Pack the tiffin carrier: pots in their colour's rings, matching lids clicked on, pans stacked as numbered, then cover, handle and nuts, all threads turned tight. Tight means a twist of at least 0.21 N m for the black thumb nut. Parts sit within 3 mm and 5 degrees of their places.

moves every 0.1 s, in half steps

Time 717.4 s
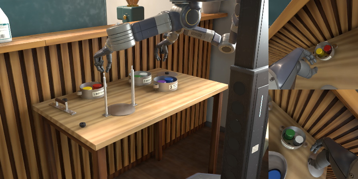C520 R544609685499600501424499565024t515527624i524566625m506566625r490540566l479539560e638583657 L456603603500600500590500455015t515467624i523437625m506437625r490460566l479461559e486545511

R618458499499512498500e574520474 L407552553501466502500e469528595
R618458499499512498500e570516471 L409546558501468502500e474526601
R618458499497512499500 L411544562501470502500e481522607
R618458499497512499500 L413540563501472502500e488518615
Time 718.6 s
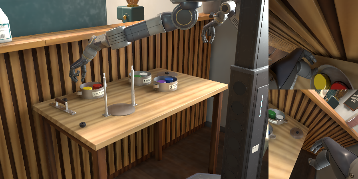C520 R615583685500600500443500582024t515527624i524566625m506566625r490540566l479539560e674588636 L419622628500600500600500496018t515470624i523436626m506437625r490460567l479461560e482553558

R518494501
hold
hold
L502498499
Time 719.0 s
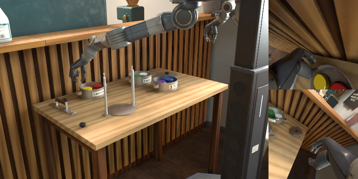C520 R617582686500600500444500583024t515527624i524566625m506566625r490540566l479539560e675588636 L419623628500600500600500496018t515470624i523436626m506437625r490460567l479461560e482553558

hold
L502504499
L503520501
L503530501501502502500
L501534502
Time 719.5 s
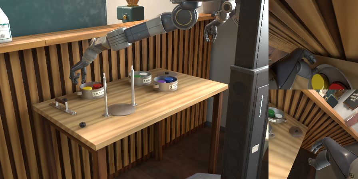C520 R617582686501600500444500583024t515527624i524566625m506566625r490540566l479539560e675588636 L419626628499600500600501496018t515470624i523436626m506437625r490460567l479461560e483555559

L502532499
L502528499
L501520497
L504510498
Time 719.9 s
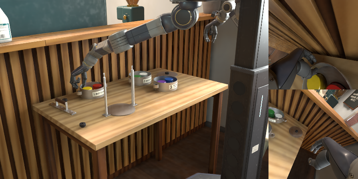C520 R617582686501600500444500583024t515527624i524566625m506566625r490540566l479539560e675588636 L419633629499600500600501495018t515470624i523436626m506437625r490460567l479461560e484558561

hold
hold
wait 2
L502496499
hold
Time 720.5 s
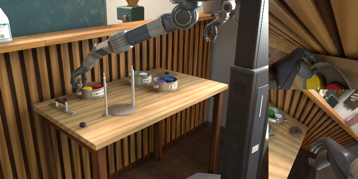C520 R617582686501600500444500583024t515527624i524566625m506566625r490540566l479539560e675588636 L419633629499600500600501495018t515470624i523436626m506437625r490460567l479461560e484558561

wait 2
Lt500495500i500506500m500505500
hold
Lt500495500i500506500m500505500
Lt500496500i500506500m500506500
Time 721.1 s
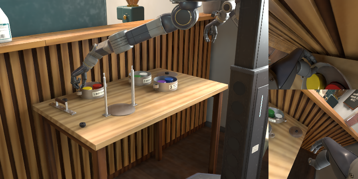C520 R617582686500600500444500583024t515527624i524566625m506566625r490540566l479539560e675588636 L419633629499600500600501495008t515465624i523442626m506442625r490460567l479461560e484558561

Lt500496500i500506500m500505500
Lt500496500i500506500m500506500
Lt500496500i500502499m500502499
Li500501499m500500499
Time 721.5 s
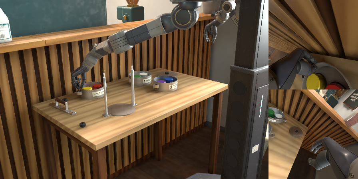C520 R617582686501600500444500583024t515527624i524566625m506566625r490540566l479539560e675588636 L419633629499600500600501495000t515462625i524446627m506446626r490460567l479461560e484558561

Lt501487495i498510496m499507496r500500498l500500499
Lt503472486i496516493m499515492r500500497l501500497
Lt506460476i494521489m498519489r500500497
Li494519490r500500497l501499497
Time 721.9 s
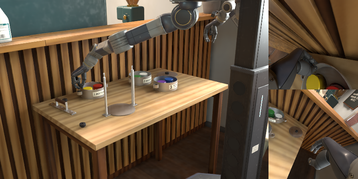C520 R617582686501600500444500583024t515527624i524566625m506566625r490540566l479539560e675588636 L419633629499600500600501496000t515462624i524450625m503450624r490460564l479461558e484558561

Lm502515491r500500497l501500497
Lr500500497l500500498
L503498501500506500500t505461477r500500497l500500498
L506496509500520500500
